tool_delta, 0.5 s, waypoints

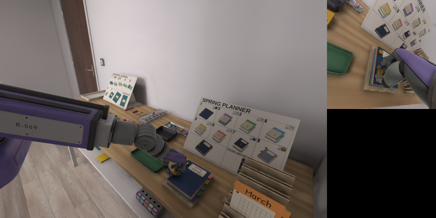R 47 463 455, 6 100 -8, 88 -1 47, 12, tips 15 34 121, 24 61 122, 6 61 123, -8 29 65, -17 31 56. Base. Camera 517, 0 38 92, 100 -1 0

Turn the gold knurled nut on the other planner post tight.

R499503500510496610488t502515495i499494498m500490496r500500499l500500501 B500500500
